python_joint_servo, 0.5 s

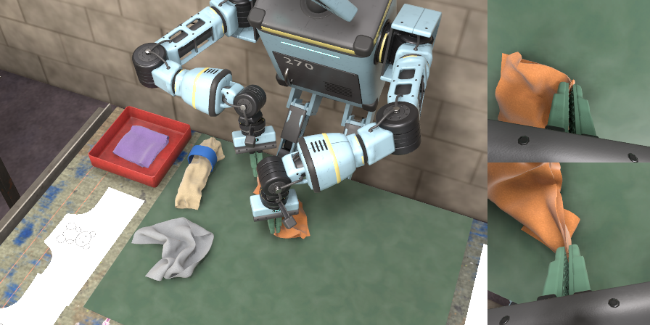R joints 111 28 -90 121 65 -78 59, 450 -27 893, 30 23 -93, 58 -81 -1, 3. L joints 125 15 -107 69 102 -80 88, 599 91 890, -1 1 -100, 59 -81 -2, 3. Torso joints 393. Base. Camera 1405 447 2158, -58 -31 -75, -44 90 -3
right.servo_j([1.939, 0.495, -1.570, 2.109, 1.134, -1.357, 1.026])
right.gripper.move(0.003)
left.servo_j([2.175, 0.260, -1.862, 1.209, 1.777, -1.388, 1.541])
left.gripper.move(0.003)
torso.move(0.393)
base.move(0.000, 0.000, 0.000)

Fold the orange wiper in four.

right.servo_j([2.020, 0.435, -1.500, 2.042, 1.335, -1.453, 0.955])
right.gripper.move(0.001)
left.servo_j([2.249, 0.311, -1.846, 1.250, 1.825, -1.440, 1.561])
left.gripper.move(0.005)
